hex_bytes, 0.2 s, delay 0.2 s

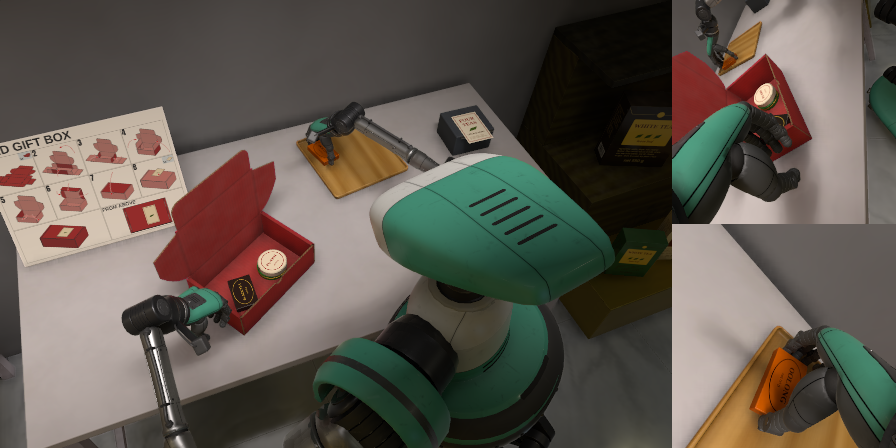R -27 1154 1177, 0 100 1, -59 0 80, 79, tips 15 0 125, 21 93 125, 4 94 126, -13 94 121, -27 88 109. L -237 1051 556, 0 100 1, -57 0 -82, 28, tips 15 -25 124, 21 -68 125, 4 -69 126, -13 -69 122, -27 -70 109. Base. Camera 1174, 1 78 62, 100 -1 0

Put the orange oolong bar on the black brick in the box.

7FE8067378008008005538008008008008008008008008008008008008008008007EC8DC804800800800B5E800800800800800800800800800800800800800800800800800800
